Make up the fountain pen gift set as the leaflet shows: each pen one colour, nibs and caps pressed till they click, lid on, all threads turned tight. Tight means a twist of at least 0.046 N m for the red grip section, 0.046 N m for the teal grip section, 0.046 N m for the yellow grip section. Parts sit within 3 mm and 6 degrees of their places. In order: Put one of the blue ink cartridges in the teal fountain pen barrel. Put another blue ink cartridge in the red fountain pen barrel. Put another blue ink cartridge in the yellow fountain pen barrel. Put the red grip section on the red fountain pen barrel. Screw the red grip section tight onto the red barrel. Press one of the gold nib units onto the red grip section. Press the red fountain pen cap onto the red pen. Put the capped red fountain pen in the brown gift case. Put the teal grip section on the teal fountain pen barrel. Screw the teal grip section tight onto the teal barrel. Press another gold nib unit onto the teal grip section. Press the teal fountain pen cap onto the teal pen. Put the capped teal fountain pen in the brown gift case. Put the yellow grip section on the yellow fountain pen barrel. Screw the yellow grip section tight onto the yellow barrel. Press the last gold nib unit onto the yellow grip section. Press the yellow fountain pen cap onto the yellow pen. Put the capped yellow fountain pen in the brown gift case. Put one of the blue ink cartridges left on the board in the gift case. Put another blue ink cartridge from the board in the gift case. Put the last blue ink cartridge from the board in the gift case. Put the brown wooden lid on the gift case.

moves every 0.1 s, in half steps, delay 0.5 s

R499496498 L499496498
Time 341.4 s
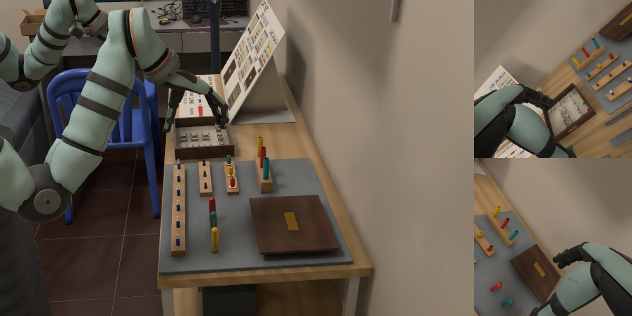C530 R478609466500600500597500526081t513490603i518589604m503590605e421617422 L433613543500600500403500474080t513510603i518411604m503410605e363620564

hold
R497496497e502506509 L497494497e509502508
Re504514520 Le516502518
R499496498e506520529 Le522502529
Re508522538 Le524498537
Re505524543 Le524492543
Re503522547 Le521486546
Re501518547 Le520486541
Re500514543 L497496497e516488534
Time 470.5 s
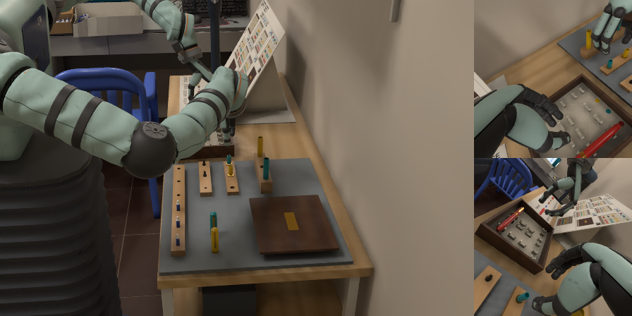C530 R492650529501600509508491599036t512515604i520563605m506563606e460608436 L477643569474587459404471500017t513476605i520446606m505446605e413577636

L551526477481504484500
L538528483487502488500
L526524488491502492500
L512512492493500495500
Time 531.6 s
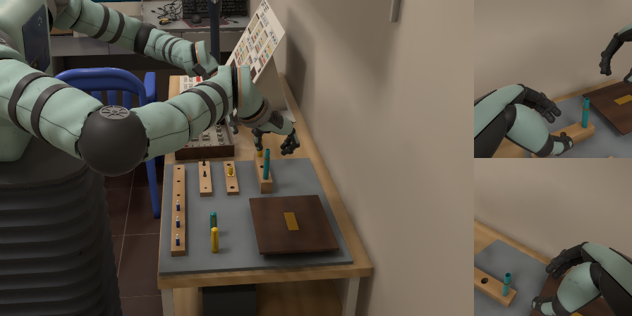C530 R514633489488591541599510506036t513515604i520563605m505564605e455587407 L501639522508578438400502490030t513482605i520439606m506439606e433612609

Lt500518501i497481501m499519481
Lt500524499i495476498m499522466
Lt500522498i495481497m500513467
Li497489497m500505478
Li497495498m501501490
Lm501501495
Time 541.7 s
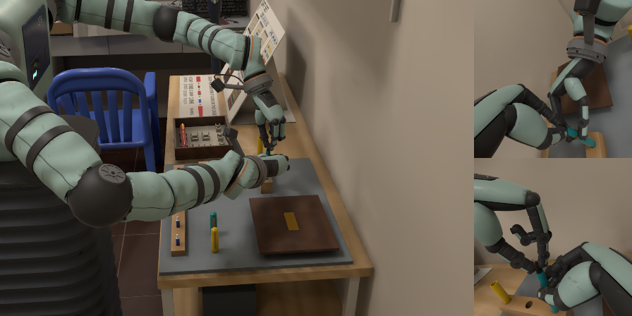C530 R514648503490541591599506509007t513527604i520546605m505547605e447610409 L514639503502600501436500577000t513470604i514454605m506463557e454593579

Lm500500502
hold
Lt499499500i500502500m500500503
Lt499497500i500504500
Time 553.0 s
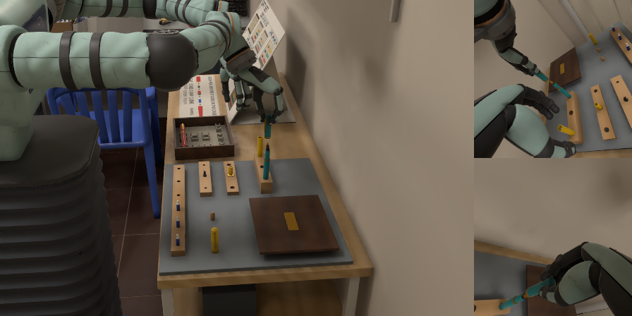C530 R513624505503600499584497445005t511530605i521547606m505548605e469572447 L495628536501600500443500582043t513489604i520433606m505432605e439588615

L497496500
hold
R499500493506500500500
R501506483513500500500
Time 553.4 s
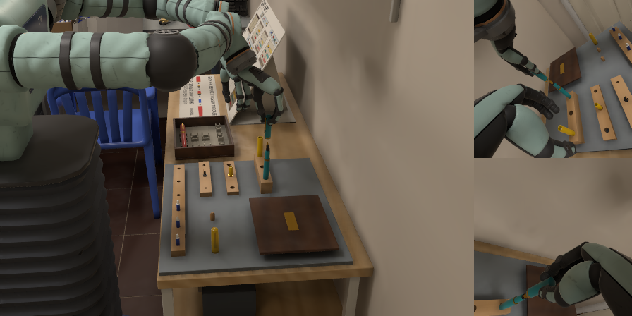C530 R513624505503600499584497445005t512530605i521547606m505548605e469572447 L495628536501600500443500582043t513489604i520433606m505432605e439588614

R500512482513500500500
R498520489
R496524498
R497526503
R497526503
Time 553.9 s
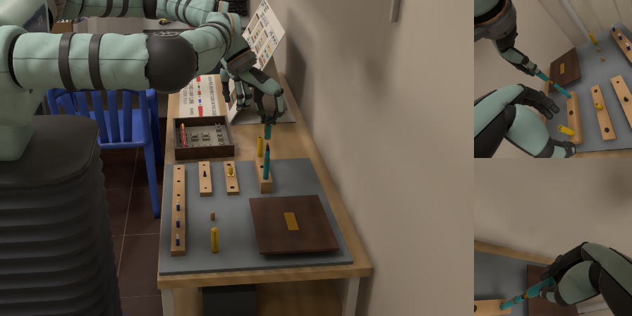C530 R513625504503600504584499445005t512530605i521547606m505548605e469574443 L495628536501600500443501582043t513489604i520433606m505432605e439588615

R496526501
R497522500
R497518500
R497516500
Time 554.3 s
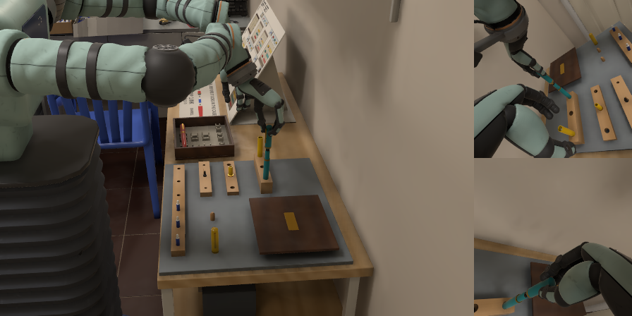C530 R513630503503600507584501445005t512530605i521547606m505548605e469578442 L495628536501600500443500582043t513489604i520433606m505432605e439588615

R497516500
R497516500t503512496i497491496
R497512500501500502500t503513496m500495498
Rt503514495i497490496
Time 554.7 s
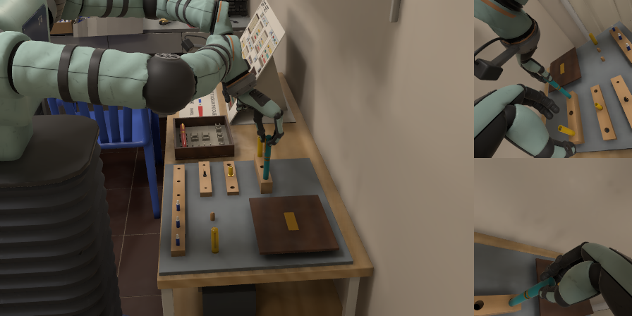C530 R513636503503600506584501445005t512530605i521547606m505548605e469581443 L495628536501600500443500582043t513489604i520433606m505432605e439588615

hold
hold
R497506500t502507498i499495498m500497499
R497504500t500499500i499500500m500499500
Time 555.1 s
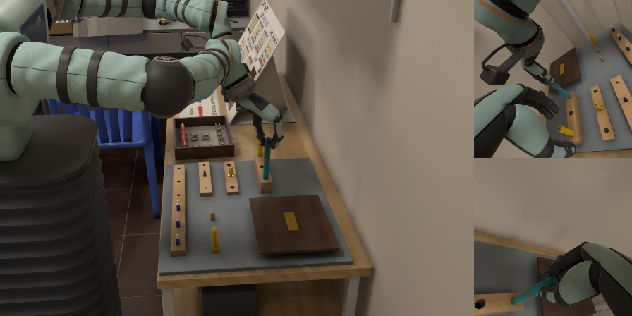C530 R513637503504600507584501445005t512530605i521547605m505548605e468582443 L495628536501600500443501582043t513489604i520433606m505432605e439588614

R497502500i500501500m500501500
R497498500t500498500i500502500m500502500
R497496500t500499500i500502500m500503500
R496490498t500498500i500503500m500503500
R496472498t501492499i500510499m500510500
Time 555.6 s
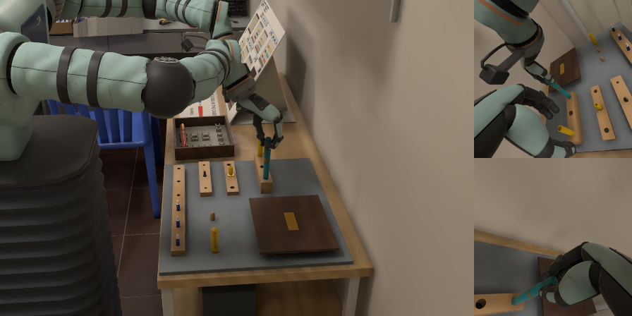C530 R513637503504600507584501445005t511530605i521547606m505548605e468582443 L495628536501600500443500582043t513489604i520433606m505432605e439588614

R498456494502498499500t501490500i499512500m500511501 L496498495502500499500
R503452473513490497500t501492500i499509500m501508501 L497500481509498489500
R508454448529480494500t501496500 L497502463520496477500
R513466423543472492500i500501500 L497504442531496466500
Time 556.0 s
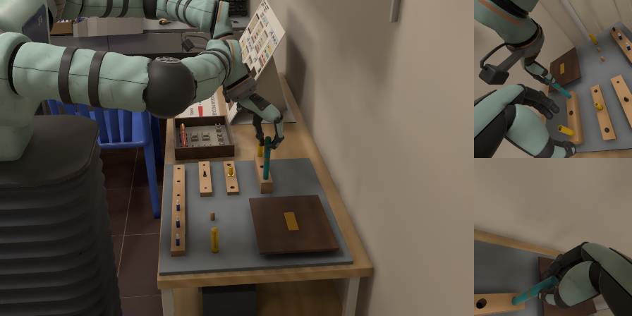C530 R513637503503600507584501445010t511527605i521549606m505550605e469582443 L495628536501600500443500582043t513489604i520433606m505432605e439588615

R516480408552466490500 L497504426539496456500
R516490402555462487500 L498506418544494449500
R516496408552462487500 L499508416547492447500
R516500418548464488500 L499510416548492443500
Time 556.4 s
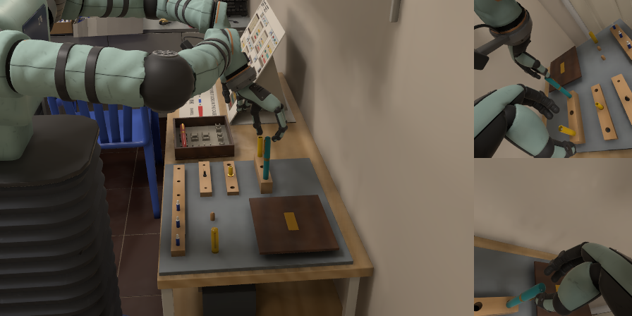C530 R514629500505599514587503450029t512519605i520560606m505560605e467579430 L495629534506600505442500581043t513489604i520433606m505432605e441587612

R514504427546468489500 L498512418548494443500
R513506439539474490500 L499514419548494443500
R514504449532480491500 L502514422548494443500
R510502460526486493500 L507518434545494448500
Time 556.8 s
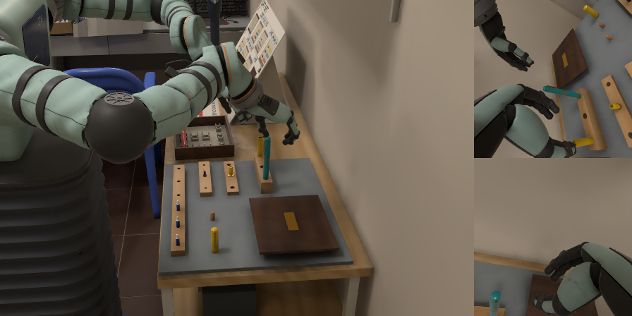C530 R517625482503586551597510477030t513518604i520561606m506560606e449585399 L496630519538586534438496578043t513489604i520433606m505432605e452589592

R507502471519490494500 L516522454538496455500
R502500487510494497500 L526524493523498472500e484522456
L535526528509500489500
L533524538
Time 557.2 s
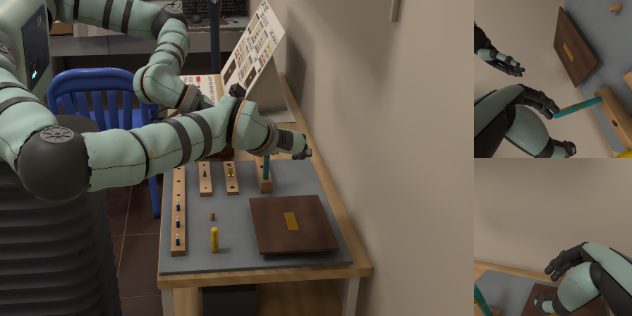C530 R520625467495567575600505502030t513518604i520561606m506560606e439589390 L498632501565545561432497573043t513489604i520433606m505432605e454597561

L525514532
L511506516500500500500
hold
hold
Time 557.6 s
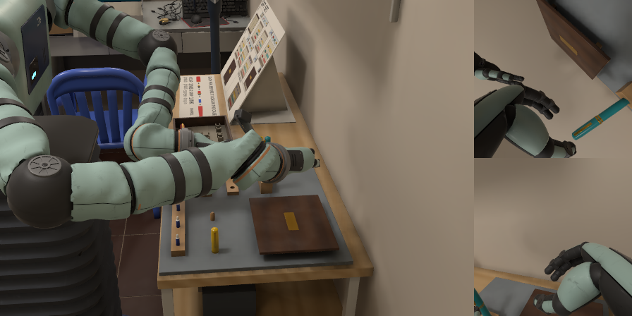C530 R522626461492557582600501509030t513518604i520561606m506560606e436596390 L503637495570511570429500571044t513489604i520433606m505432605e450602549

hold
hold
hold
hold
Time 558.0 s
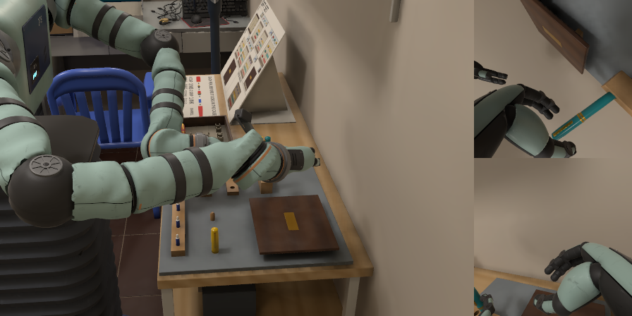C530 R522626462492557582600501509030t513518604i520561606m506560606e436596390 L508640500571511570429500571044t513489604i520433606m505432605e451601551

R497496505 L497496505
hold
hold
L504498502506494500500t500499500i500501500m500501500
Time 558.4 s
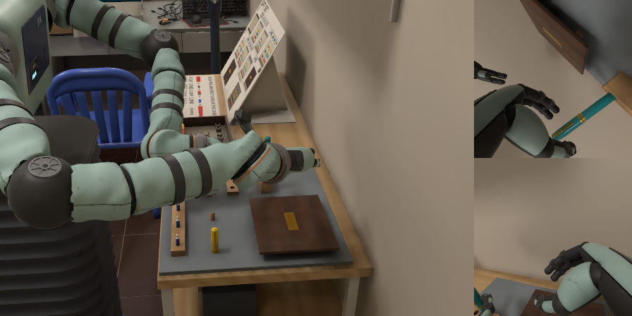C530 R522626462492557582600501509030t513518604i520561606m506560606e436596390 L508640500571511570430500571044t513489604i520433606m505432605e451601551

L511500501511490501500t500495500i500505500m500505500
L511500504510492502500
L509498508506494500500t500495500i500505500m500504500
L509498511t500496500i500506500m500504500
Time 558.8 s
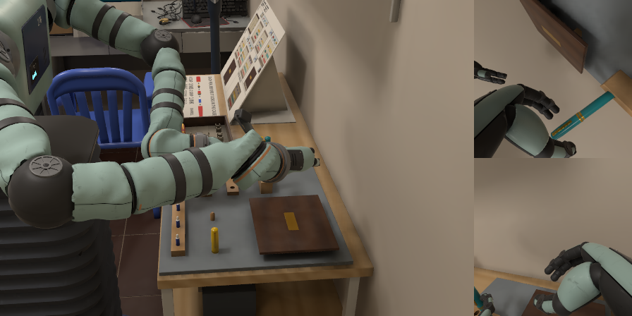C530 R522626462492557582600501509030t513518604i520561606m506560606e436596390 L508640500571511570429500571044t513489604i520433606m505432605e451601552

L505498512t500496500i500506500m500504500
L503496510t500496500i500506500m500504500
L502498509t500496500i500506500m500504500
L501498507t500496500i500506500m500504500
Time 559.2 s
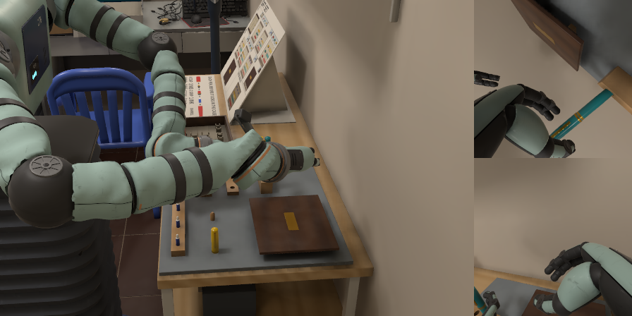C530 R522626462492557582600501509030t513518604i520561606m506560606e436596390 L510640501566507575425495566036t513485604i520437606m505436605e450602548

Lt500496500i500506500m500504500
Lt500496500i500506500m500504501
Lt500496500i500506499m500504500
Lt499496500i500507499m500505500
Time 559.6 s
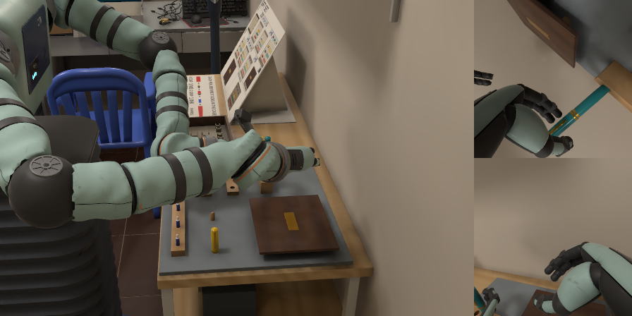C530 R522626462492557581600501509030t513518604i520561606m506560606e436596390 L512641502566506575425495566026t513481604i520443606m505441605e450601549

Lt499495500i500505500m500506500
Lt499500500i500501500
Lm500505500
Lt500500499m500506500
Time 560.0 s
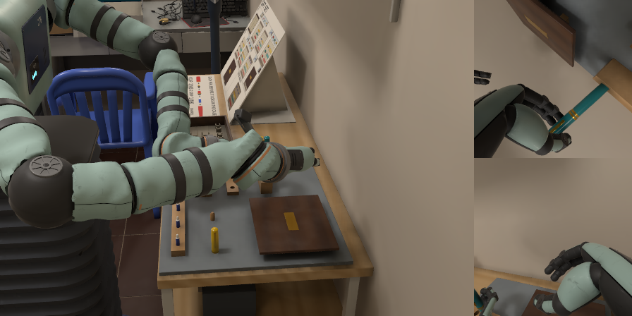C530 R522626462492557582600501509030t513518604i520561606m506560606e436596390 L512641503566506575425495566016t513477605i520450606m505445605e450601549

hold
L497496500t500496499i500502499m500501499
Lt500489498i499505499m500502498
Lt501484496i498507498m499504497
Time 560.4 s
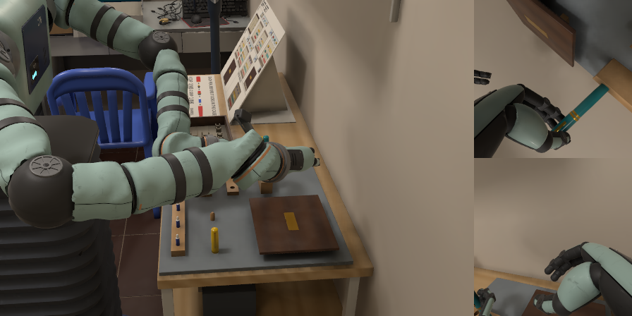C530 R522626462492557582600501509030t513518604i520561606m506560606e436596390 L512641503566506575425495566011t513476605i521452606m505451606e450601549

Lt501482495i498508497m499507496
Lt501484495i498509496
L497496503m500508496
hold
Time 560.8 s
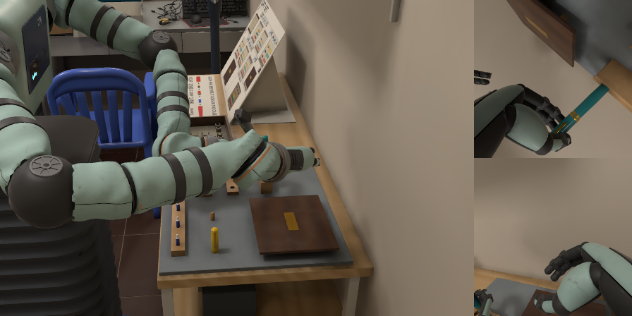C530 R522626462492557582600501509030t513518604i520561606m506560606e436596390 L512641503566506575425495566010t513477605i520453605m505454606e450601549

hold
hold
L496488501
L497480500
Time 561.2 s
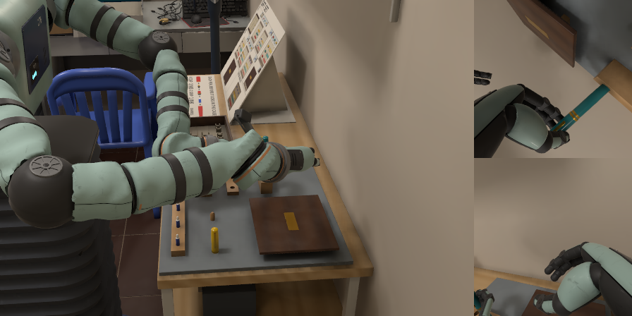C530 R522626462492557582600501509030t513518604i520561606m506560606e436596390 L512641503566506575425495566008t513474605i520454605m505454605e450601549

L498474501
L497468500e507480502
L497456500e510474502
L494446505497496503500
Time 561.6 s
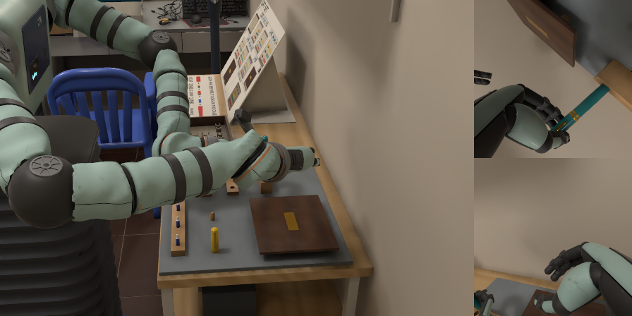C530 R522626462492557582600501509030t513518604i520561606m506560606e436596390 L512640503566506575425495566007t513474605i520454605m506454605e451601549

R497496503 L476452534479486510500
L458462568459476517500
L446474594446468520500e487552593
R497498505499498498500 L439480605440462522500e469572590
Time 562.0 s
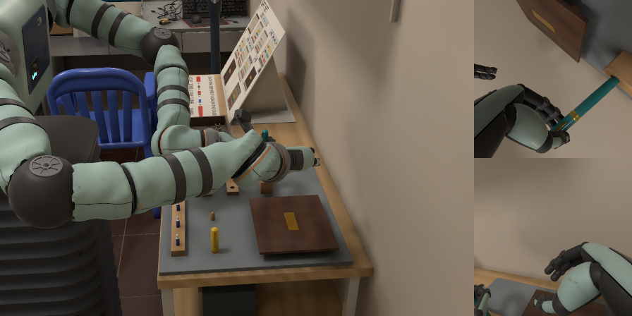C530 R522626462492557582600501509030t513518604i520561606m506560606e436596390 L512634502566506575425495566007t513474605i520454605m506454605e452597550

R493514516495488497500 L438482606439462524500
R488534529489478496500 L439486607440460522500
R483552541482470494500 L441502609441460524500
R482560550479464491500 L442518610443462525500e408602518
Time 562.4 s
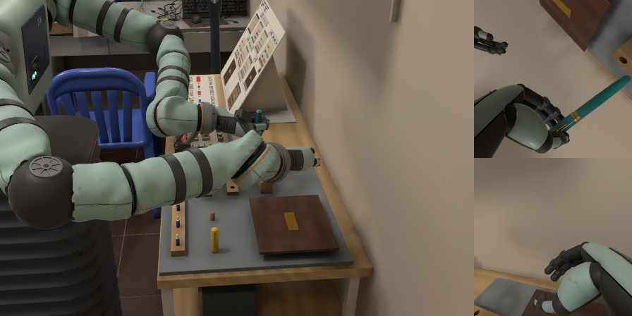C530 R522626462492557582600501509030t513518604i520561606m506560606e437596390 L506626512554530579418500557007t512474605i520454605m506454605e452602566

R484558548479466491500 L442534610444462524500t503483495m499507497e405586513
R484552543481470493500 L442544608444462524500e404572511
R485540534485476495500 L441550606444464524500e408558516
R490528525489482496500 L442552602446464523500e415532552
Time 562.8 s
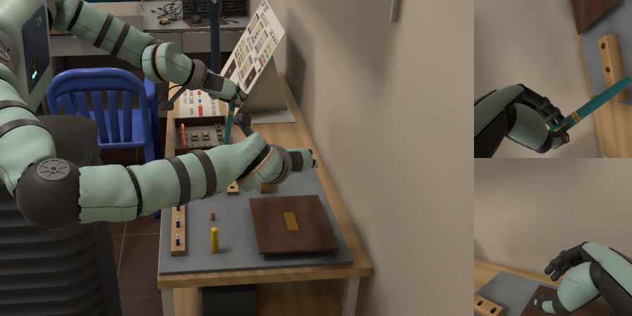C530 R520632467484562576598499521030t513518604i520561606m506560606e440601395 L492625535524573564405504531007t512474605i520454605m506454605e438624580

R493512514495490497500 L446552594450466522500e419508590
R497500505 L451552581456472519500e420496587
L469558553472482513500e431510536
L485560523488492505500e450522488
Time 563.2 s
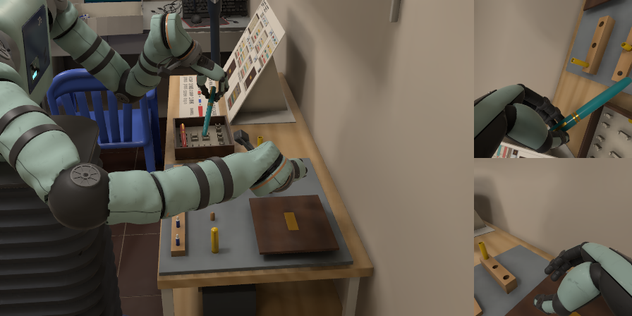C530 R516645476470574561589499545030t513518604i520561606m506560606e445606404 L479633558494596528400492505007t512474605i520454605m506454605e417640584

L492552507e465522477
L497538500500500500500e479512484
L499520498
hold
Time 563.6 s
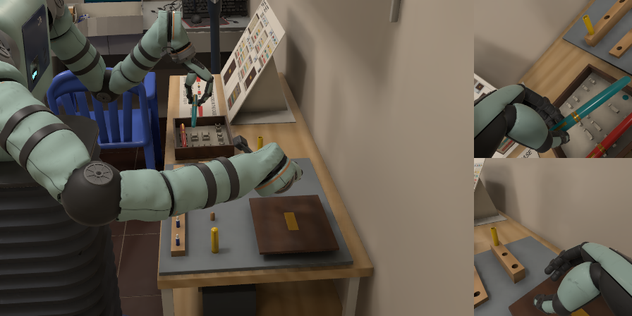C530 R515649479468576556586499551030t513518604i520561606m506560606e446607406 L468646576477597490404476488007t512474605i520454605m506454605e400642599

hold
hold
hold
hold
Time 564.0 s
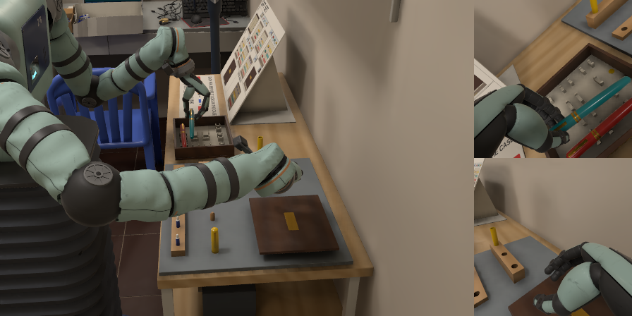C530 R515649478468576556586499551030t513518604i520561606m506560606e447607406 L467656577475596486404474487007t512474605i520454605m506454605e394645596

R497496497
R497496497 L499498498
hold
hold
L503514500491494505500
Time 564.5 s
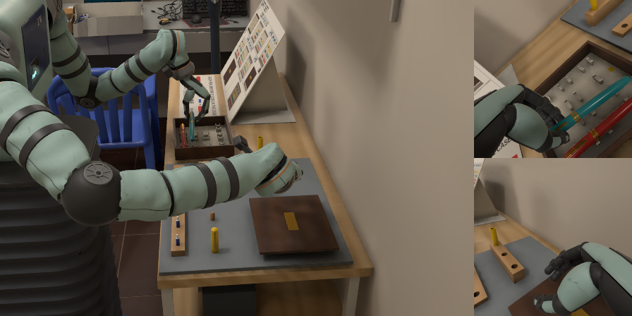C530 R515649479468576556586499551030t513518604i520561606m506560606e447607406 L467657577476596487404474487007t512474605i520454605m506454605e393646596

L504530502482488507500
L501528502488490505500
L498518501i498507498
L498510501499500498500
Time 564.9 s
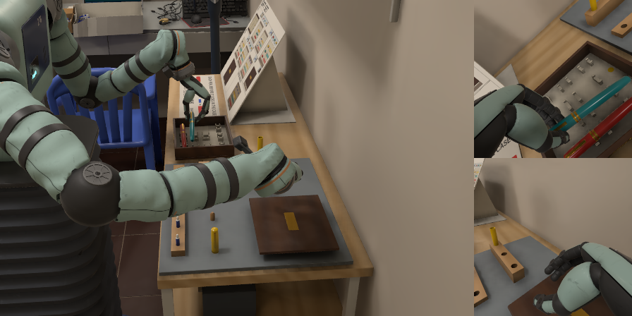C530 R515649478468576556586499551030t513518604i520561606m506560606e446607406 L467657577476596487404474487007t512474605i520454605m506454605e393646596

L497506500
hold
R499498498
hold
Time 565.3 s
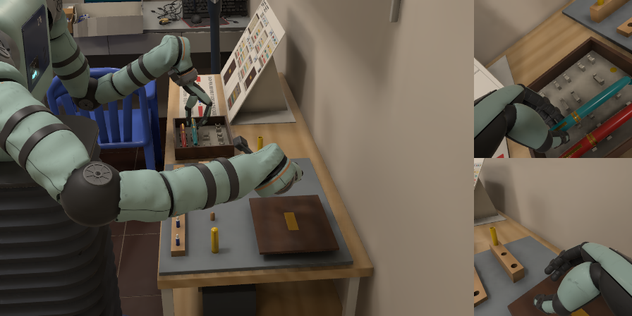C530 R515649478468576556586499551030t513518604i520561606m506560606e446607406 L468663577473594477406469484007t512474605i520454605m506454605e392647594

hold
R487484519495488491500t500497500i500502500m500503500 Lt502488496i499506497m499506497
R476468539490476482500i500503500 Lt501496499i500502499m500502499
R464456557487464472500e519476510 L498496501t500501500i500499500m500499500
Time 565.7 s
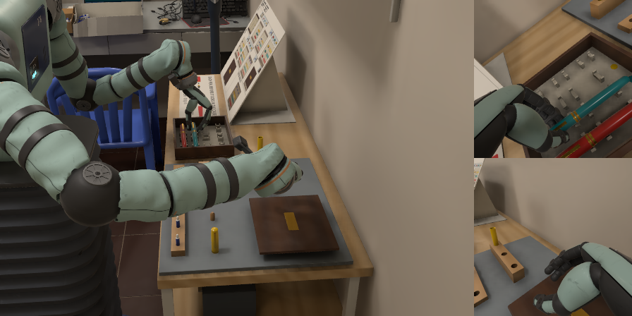C530 R515649478468576556586499551030t513518604i520561606m506560606e446607406 L468664577473594477406469484007t513474605i520453606m506454605e391647594

R456450572484454466500e526474518 L498494501t500501500i500498500m500498500
R448458581483448462500e530480529 L498486501t500501500i499498500m500498500
R445470587480444459500e532486541 L498478501t500502500i499498500m500498500
R444480588479442457500 L498470501t500504500i500495500m500494500
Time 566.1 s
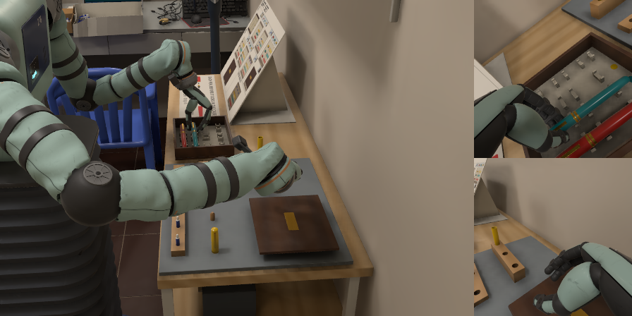C530 R514647481468579552583497556032t513517604i520561606m506562606e448606406 L468664577473594477406469484007t512474605i520453606m506454605e391647594

R444492585480444459500 L499464498498500501500t500503500i500495500
R452516573484452463500 L499452498t500500499i501496500e525490510
R462542557489462472500 L503444497497500500500t500497500e532486512
R478558529493478485500 L530440485486504493500e546484505
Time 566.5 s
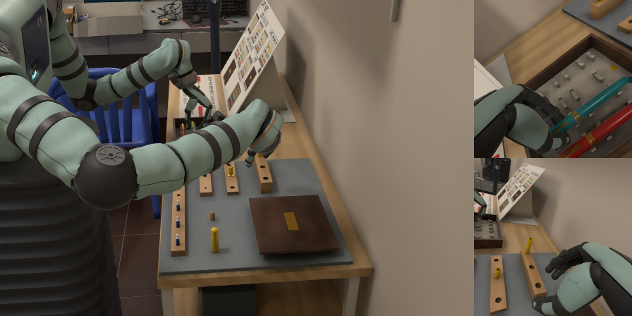C530 R505638496477592530555487582036t513515604i520563606m506563606e454601412 L468662577473594477406469484012t512476605i519451606m506452605e392646595

R491562508 L559442471474510485500e561486488
R497552500 L584456457465516480500e566492460
R499536498 L600468451458518478500e566494441
R500518497 L600476451456516477500e563490441
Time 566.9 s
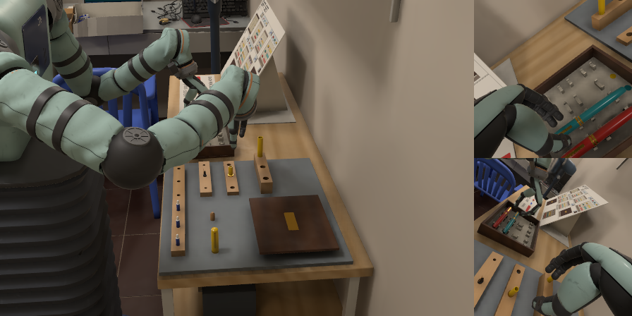C530 R495641513498599511515489598036t513515604i520564606m506563606e459603423 L468654577473593476406469485019t512478605i520446606m506446605e397644597

L592486453461514476500e550486460
L575506462466510479500e533488477
L559524473473508484500e521490487
L543530479481506487500e515492495
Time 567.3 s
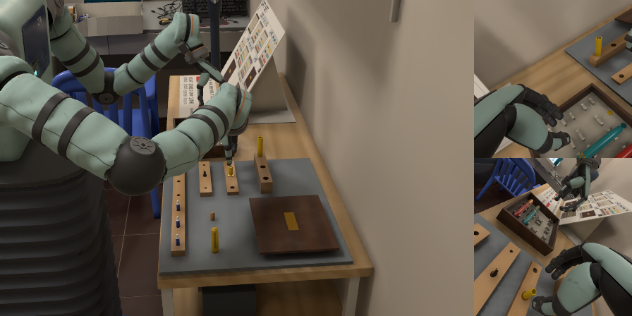C530 R493654516501600508508492599036t513515604i520564606m506563606e457609426 L483643569480588458403477499017t512476605i520446606m506446605e412641590

L528526484488502489500e508496493
L513514491
R496498498 L502504499499500498500
L497500500
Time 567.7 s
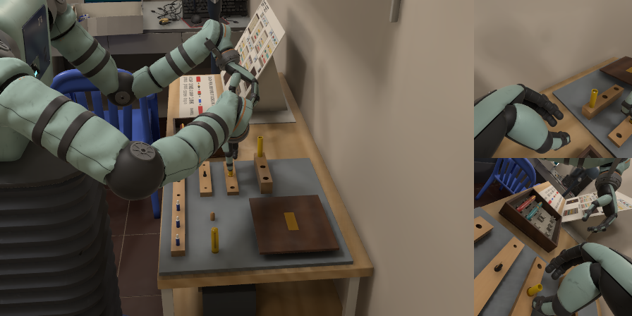C530 R493655516501600509509491599036t513515604i520564606m506563606e457609426 L503642559485575436401493514017t512476605i520446606m506446605e420638584

hold
Rt500503500i500497500m500496500
R498502501502500499500t500505500i500494500m500494500
R498508501t500505500
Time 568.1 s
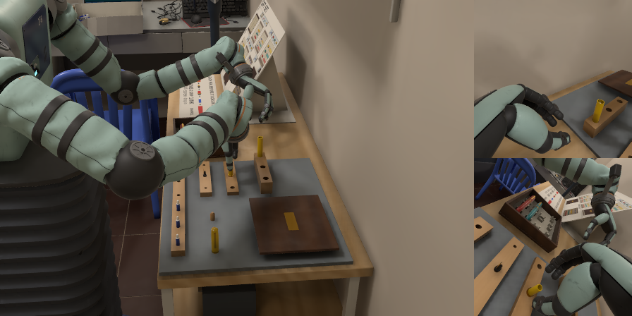C530 R493655516501600509509491599036t513515604i520564606m506563606e456609426 L508647556488571430401500517017t512476605i520446606m506446605e421638584

R497510500t500504500i500494500m500494500
R497512500t500504500i500494500m500494500
R499510498i500494500m500494500
R499508498t500504500i500494500m500494500
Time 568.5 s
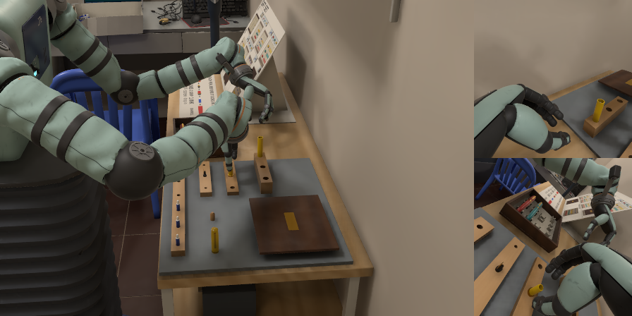C530 R493655516501600509509491599033t513516604i520562606m506562606e456610426 L508647556487571430402499517017t512476605i520446606m506446605e421638584

R497506500t500504500i500494500m500494500
R497504500t500504500i500494500m500495500
Rt500504500
Rt500504500
